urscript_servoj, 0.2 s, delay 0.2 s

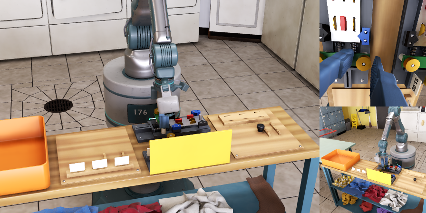R joints -5 23 118 -1 36 101, 510 42 866, 7 -1 -100, 99 -7 7, 38. Torso joints 93. Base. Camera 1927 -116 1725, -87 9 -48, 10 99 0
servoj([-0.0942, 0.3934, 2.0559, -0.0209, 0.6202, 1.7542])
rq_move(147)
set_torso([0.093])
set_base([0.000, 0.000, 0.0000])

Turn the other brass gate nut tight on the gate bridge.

servoj([-0.0913, 0.3931, 2.0543, 0.0870, 0.6434, 0.7553])
set_base([0.000, 0.000, -0.0001])
